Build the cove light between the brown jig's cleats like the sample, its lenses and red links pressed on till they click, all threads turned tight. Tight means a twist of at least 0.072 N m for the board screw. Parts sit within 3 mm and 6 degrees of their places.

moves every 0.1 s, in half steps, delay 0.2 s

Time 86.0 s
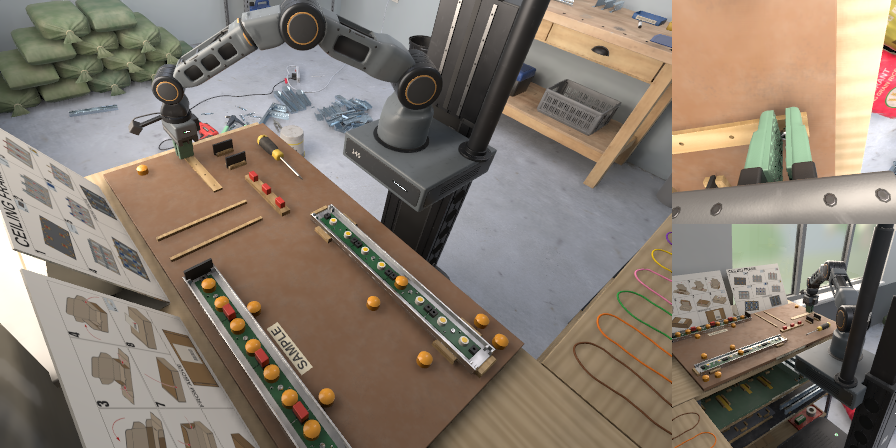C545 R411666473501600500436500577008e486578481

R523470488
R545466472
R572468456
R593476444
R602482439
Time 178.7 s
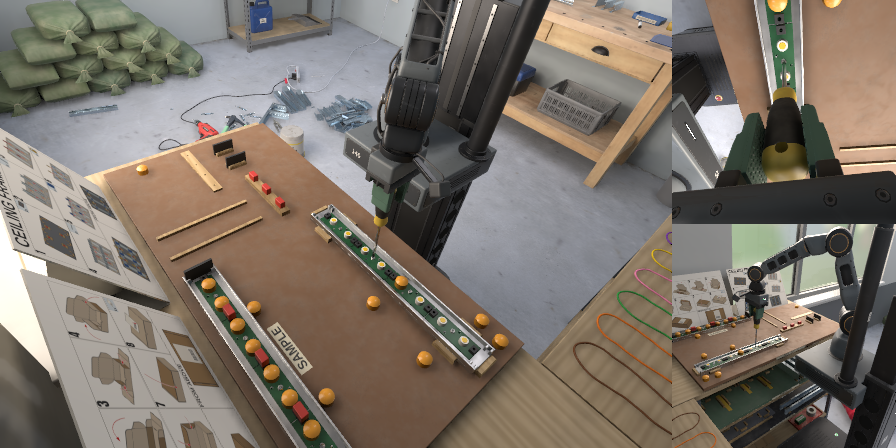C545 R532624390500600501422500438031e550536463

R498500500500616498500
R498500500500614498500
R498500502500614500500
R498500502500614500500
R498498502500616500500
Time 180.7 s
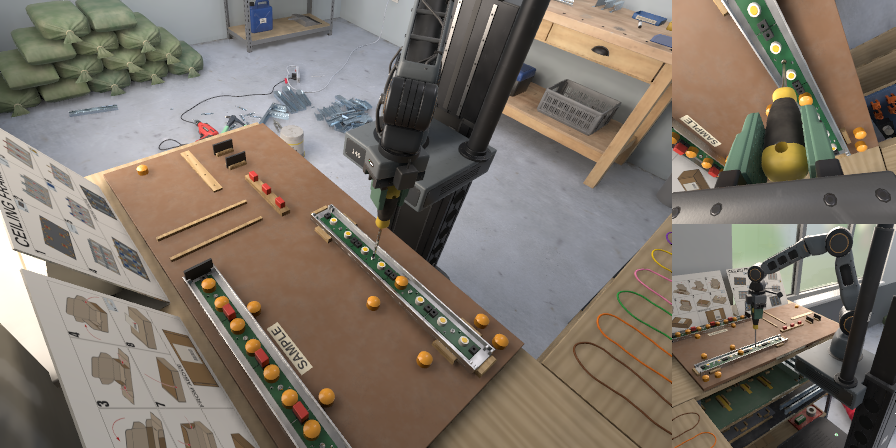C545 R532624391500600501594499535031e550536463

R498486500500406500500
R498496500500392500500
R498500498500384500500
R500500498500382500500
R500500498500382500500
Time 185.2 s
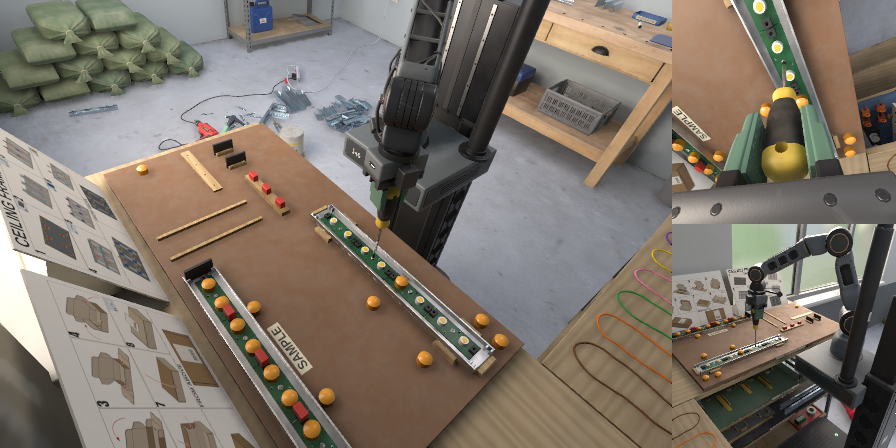C545 R532624391500600501592500539031e550536463

R500500500500500500500
R500498500500496500500
R500490500500468500500
R498482500500434500500
R498486500500408500500
R498496498500392500500
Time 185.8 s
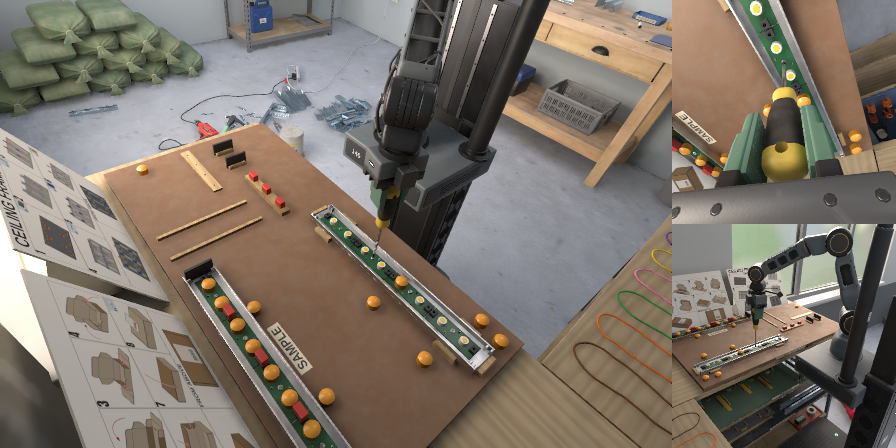C545 R532624391500600501592500540031e550535464

R498500498500384500500
R500500498500382500500
R500500498500380500500
R500502498500380500500
R500500498500382500500
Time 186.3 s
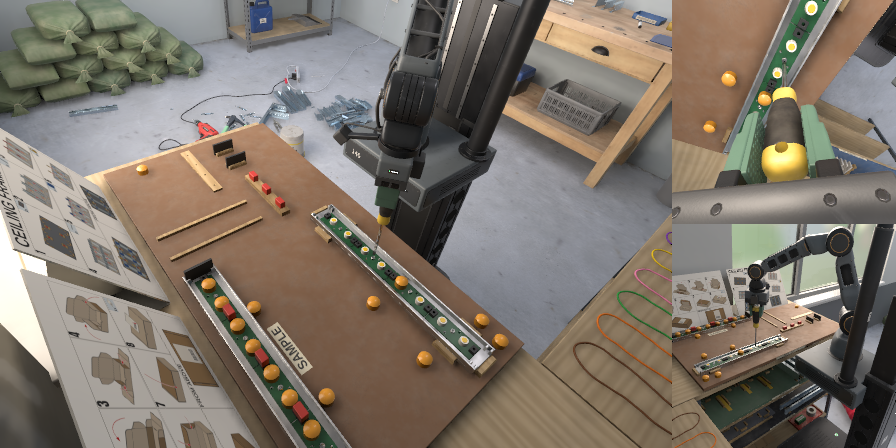C545 R531622390500600501511499599031e550535464

R500500500500384500500
R502500500500382500500
R502500498500382500500
R502500498500382500500
R500500500500382500500
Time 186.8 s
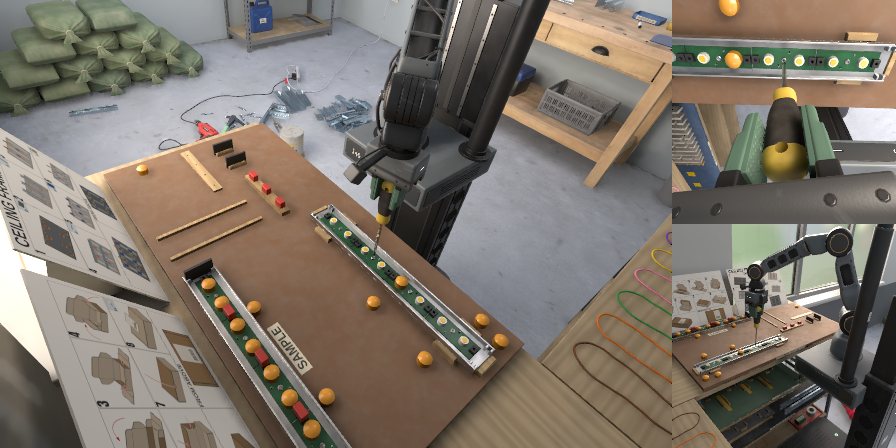C545 R531622390500600501415500552031e550535463

R502500502500382500500
R502500502500382500500
R502500500500382500500
R500500500500382500500
R500500502498382500500
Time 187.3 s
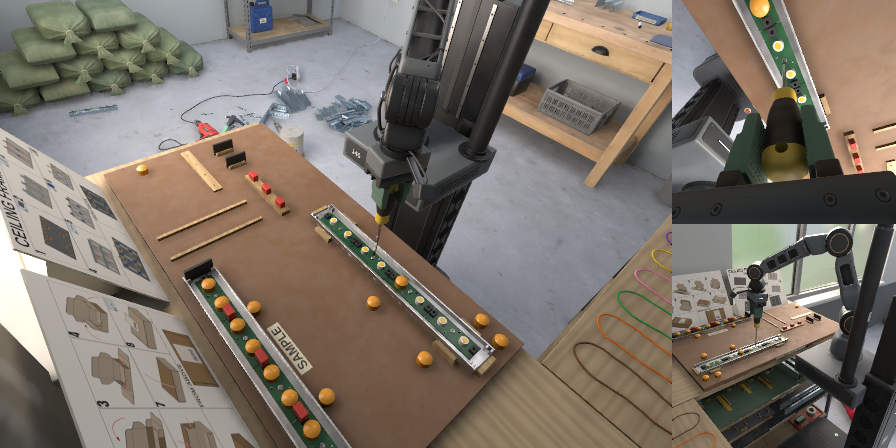C545 R532623390500600501416501446031e550536463

R500502502498380500500
R500508502500380500500
R500512502500398500500
R500508502500480500500
R500504500500568500500
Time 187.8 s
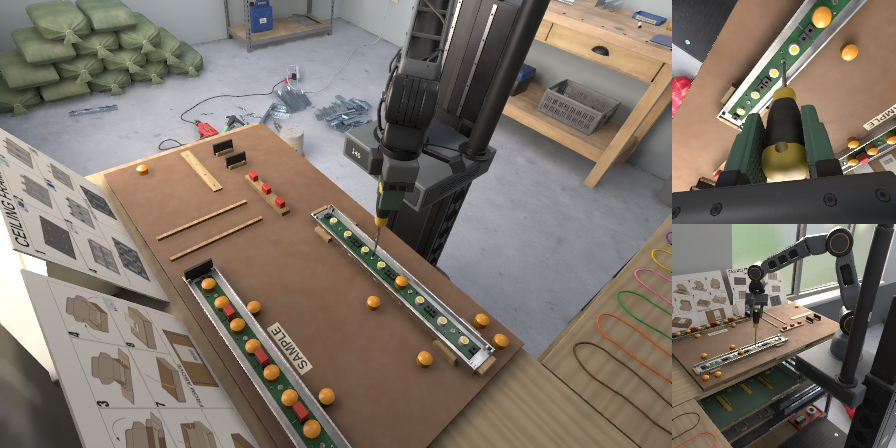C545 R532623390500600501512501401031e550536463

R500502498500608500500
R500502498500614500500
R500502498500614500500
R498502500500614500500
R498502498500614500500
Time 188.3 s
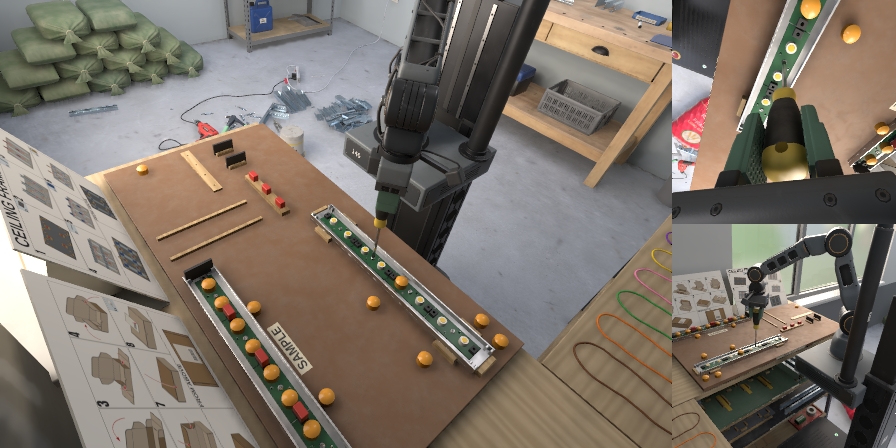C545 R532625390500600501474501403031e550536463

R498502500500614500500
R498502500500614500500
R498502500500616500500
R498502500500616500500
R498502502500614500500
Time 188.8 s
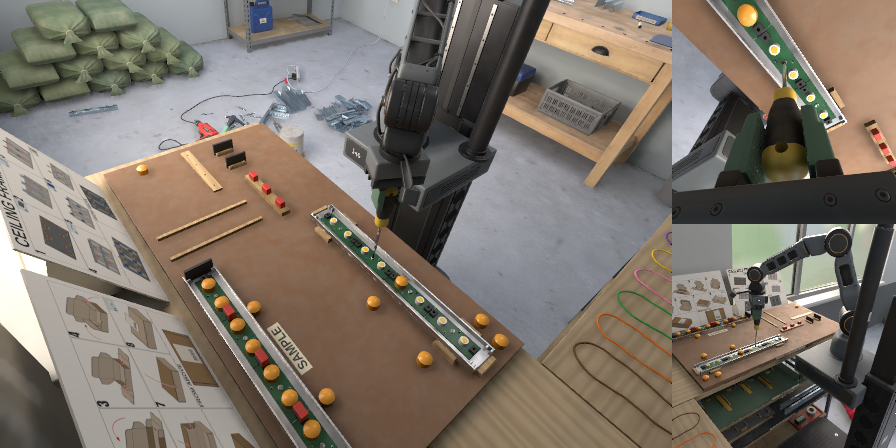C545 R532625390500600501403500477031e550536463

R498502502500614500500
R498502502500616500500
R498502502500616500500
R498502502500614500500
R500502502500614500500
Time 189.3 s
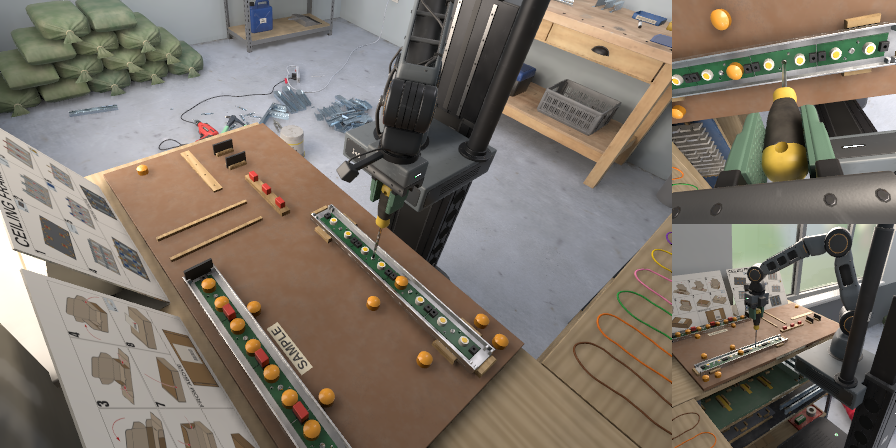C545 R531625390500600501443499582031e550536463

R500502502500614500500
R500502502500614500500
R500502502500616500500
R502502502500616500500
R502502500500606500500
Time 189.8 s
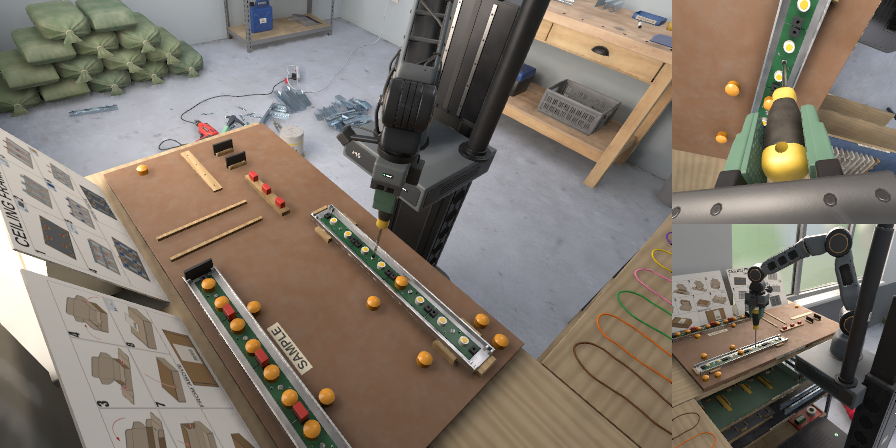C545 R531625391500600501546499589031e550536463

R500502500500566500500
R500502500
R500502500500504500500
hold
hold
